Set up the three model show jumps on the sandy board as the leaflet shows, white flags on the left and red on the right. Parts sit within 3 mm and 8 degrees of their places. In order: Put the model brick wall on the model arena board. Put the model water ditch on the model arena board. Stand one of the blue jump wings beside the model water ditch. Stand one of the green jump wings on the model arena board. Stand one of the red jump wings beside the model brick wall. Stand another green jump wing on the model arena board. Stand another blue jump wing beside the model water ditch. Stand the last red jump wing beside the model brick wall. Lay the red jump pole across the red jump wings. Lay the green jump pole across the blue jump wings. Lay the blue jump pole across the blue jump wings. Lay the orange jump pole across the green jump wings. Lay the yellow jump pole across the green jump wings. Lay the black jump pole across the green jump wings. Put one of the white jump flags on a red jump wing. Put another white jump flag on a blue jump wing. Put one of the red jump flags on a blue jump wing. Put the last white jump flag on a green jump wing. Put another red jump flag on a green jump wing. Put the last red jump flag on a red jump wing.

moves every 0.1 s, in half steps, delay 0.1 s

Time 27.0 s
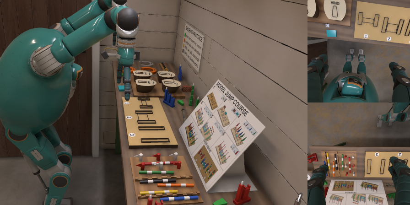C525 R484597481501600500477501597126t500425646i512574647m488574647e465551552 L463593602499600500523500403126t500575645i512426647m488426647e436550670

hold
R498490500e504504500 L498490500e504502500
R496470498500500496500e506502496 L494470498500500498500e506500496
R494454498e501494492 L494452496500500496500e501490492
R494450498502500498500e495488488 L496450498502500496500e493482488
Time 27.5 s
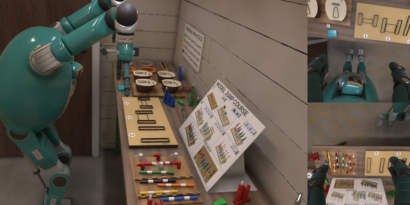C525 R484592481503600500477501597126t500425646i512574647m488574647e465551552 L463588602501600500523500403126t500575645i512426647m488426647e437550669

R500456498e489486487 L500456500e485478487
R506478502500500502500e489500489 L504480502500500504500e487490489
R510500503498500506500e502520494 L510502503498500506500e499510492
R510510503e508524497 L510510503e508518497
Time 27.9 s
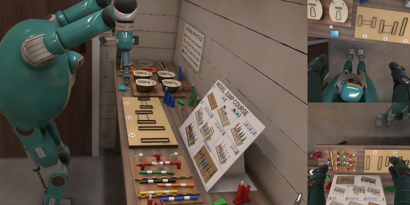C525 R483584481503600500477501597126t500425646i512574647m488574647e463549549 L462580602501600501523500403126t500575645i512426647m488426647e434546666

R506512502 L508512501
hold
hold
hold
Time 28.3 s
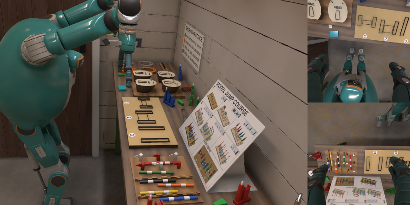C525 R485586481501600500477501597126t500425646i512574647m488574647e464552549 L464582602499600500523500403126t500575645i512426647m488426647e435548666

hold
R500498498
R495498492498500500500
R491498489496502498500e504508498
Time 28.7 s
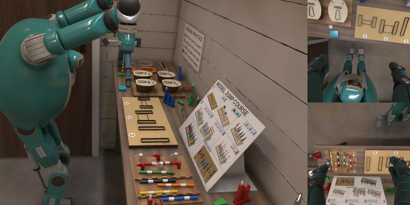C525 R484586481501600499477501597126t500425646i512574647m488574647e464552549 L464582602500600500523500403126t500575645i512426647m488426647e435548666

R489498487494502498500e506514498 L498498500
R487496485492500501500e508514495
R485494481492500501500e508514495
R482496477490502501500e510518493
